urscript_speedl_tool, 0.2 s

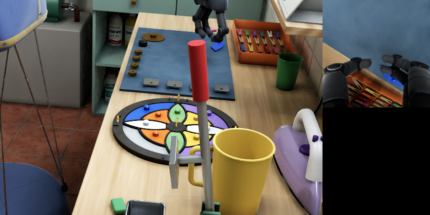R 208 613 1715, -2 100 0, -51 -1 86, 21, tips 0 -22 159, 15 21 160, -15 21 160. Base. Camera 1522, 3 46 89, 100 -7 0

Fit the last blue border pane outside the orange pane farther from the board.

speedl(in_tool([-0.224, 0.159, 0.019, 0.00, 0.03, 0.82]), a=5)
rq_move(221)
set_thumb([0.000, 0.000, 0.000])
set_index([0.000, 0.000, 0.000])
set_middle([0.000, 0.000, 0.000])
set_base([0.000, 0.000, 0.00])
